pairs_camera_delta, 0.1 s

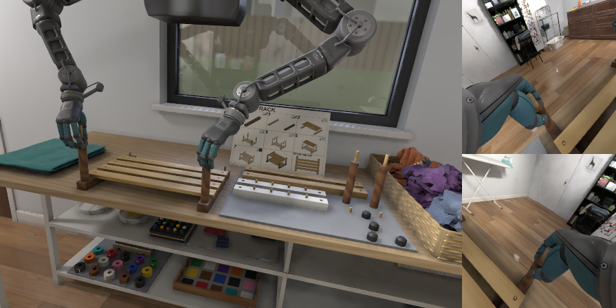R -478 -35 861, 14 94 32, 8 31 -95, 18, tips 15 29 125, 21 62 125, 3 62 125, -12 57 122. L -71 21 787, -27 88 38, 50 -21 84, 19, tips 15 -29 124, 21 -62 125, 4 -62 125, -12 -57 122. Base. Camera 426, 8 -95 -31

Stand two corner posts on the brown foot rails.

R: position x=+0 y=+1 z=+1 rotation rx=+0.0 ry=+0.0 rz=+0.0 grip=-14 thumb thumb_x=+0 thumb_y=+4 thumb_z=-1 index index_x=-1 index_y=-2 index_z=-1 middle middle_x=+1 middle_y=-2 middle_z=-1 ring ring_x=+0 ring_y=+1 ring_z=+0 | L: position x=+0 y=+0 z=+0 grip=-14 thumb thumb_x=+0 thumb_y=-4 thumb_z=+0 index index_x=+0 index_y=+2 index_z=-1 middle middle_x=+0 middle_y=+2 middle_z=+0 ring ring_x=+0 ring_y=-1 ring_z=+0 | base forward=+0 left=+0 turn_left=+0.0
